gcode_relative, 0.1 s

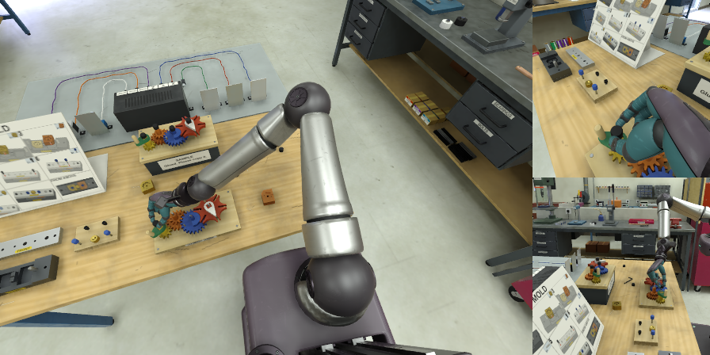R 357 441 113, -41 46 -79, 74 67 0, 7, tips 15 30 124, 16 60 125, 7 45 63, -10 42 56, -22 42 51. Base. Camera 11 143 836, 53 -9 -85, -17 -99 0

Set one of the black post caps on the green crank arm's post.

G91 G1 X-0.2 Y-0.3 Z-0.4 A0.0 B0.0 C0.2 S0.0
